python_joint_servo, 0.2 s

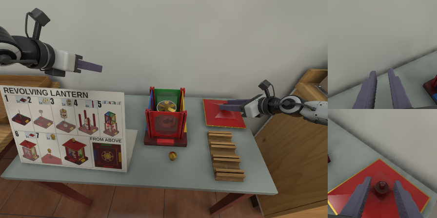R joints 83 60 -113 85 -60 12 -35, 631 -296 70, 65 43 -63, 55 -84 0, 48. L joints 101 66 -98 109 -111 44 33, 616 254 277, 74 -28 -62, -35 -94 0, 24. Torso joints 302. Base. Head 0 47. Camera 150 0 551, 69 0 -73, 0 -100 0
right.servo_j([1.448, 1.052, -1.965, 1.478, -1.045, 0.207, -0.616])
right.gripper.move(0.048)
left.servo_j([1.763, 1.149, -1.705, 1.905, -1.931, 0.769, 0.577])
left.gripper.move(0.024)
torso.move(0.302)
base.move(0.000, 0.000, 0.000)
head.move(0.003, 0.815)

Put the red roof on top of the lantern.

right.gripper.move(0.017)
head.move(0.001, 0.815)
